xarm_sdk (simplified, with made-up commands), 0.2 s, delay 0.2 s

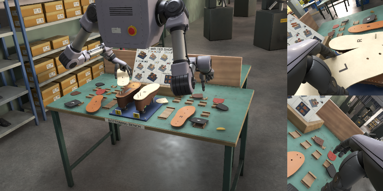R 306 -289 220, 16 0 -99, 97 18 16, 83, tips 15 -2 125, 25 96 126, 5 96 125, -11 40 66, -27 38 59. L 331 296 207, -14 -11 -98, -55 84 -2, 84, tips 15 1 125, 25 -98 127, 5 -98 125, -12 -42 56, -28 -40 51. Base. Camera -1195 -690 837, 80 44 -40, 45 -89 -7
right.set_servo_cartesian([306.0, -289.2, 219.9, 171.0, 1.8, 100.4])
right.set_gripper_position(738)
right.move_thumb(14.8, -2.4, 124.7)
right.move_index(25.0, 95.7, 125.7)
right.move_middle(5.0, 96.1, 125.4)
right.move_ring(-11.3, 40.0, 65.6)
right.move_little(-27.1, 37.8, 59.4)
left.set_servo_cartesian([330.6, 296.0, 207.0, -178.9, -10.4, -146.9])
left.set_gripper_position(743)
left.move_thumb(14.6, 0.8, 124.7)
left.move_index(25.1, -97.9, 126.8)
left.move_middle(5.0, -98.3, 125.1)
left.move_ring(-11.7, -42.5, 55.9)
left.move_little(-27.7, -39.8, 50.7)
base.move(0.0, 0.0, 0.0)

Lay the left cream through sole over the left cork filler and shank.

right.set_servo_cartesian([306.4, -289.4, 219.9, 171.0, 1.8, 100.4])
right.set_gripper_position(736)
right.move_thumb(14.9, -2.2, 124.6)
right.move_index(25.0, 95.5, 125.6)
right.move_middle(5.0, 95.9, 125.4)
right.move_ring(-11.5, 40.2, 65.3)
right.move_little(-26.9, 37.8, 59.5)
left.set_servo_cartesian([317.7, 262.2, 198.5, -180.0, -12.3, -167.1])
left.set_gripper_position(615)
left.move_thumb(15.0, -13.6, 126.4)
left.move_index(25.1, -93.8, 127.7)
left.move_middle(5.0, -88.7, 125.2)
left.move_ring(-11.6, -42.5, 55.8)
left.move_little(-27.3, -39.1, 51.2)
